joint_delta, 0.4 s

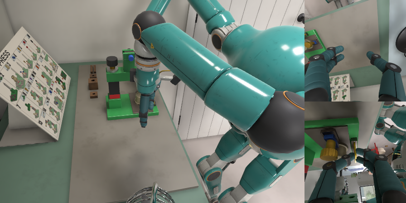R joints 9 128 -13 123 -15 39 -4, 363 -271 78, 2 61 -79, -99 13 8, 0, tips 0 -8 144, 12 8 146, -12 8 145. L joints 123 40 -69 86 102 -99 -43, 497 0 205, 0 -1 -100, 46 89 -1, 55, tips 0 37 146, 12 -36 147, -12 -36 147. Torso joints 399. Base. Camera 674 430 599, -33 -72 -61, -92 38 5

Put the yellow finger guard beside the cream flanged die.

R499500500500500500500506t500496501i500504500m500504501 L500500500499500500500500t500500500i500500500m500500500
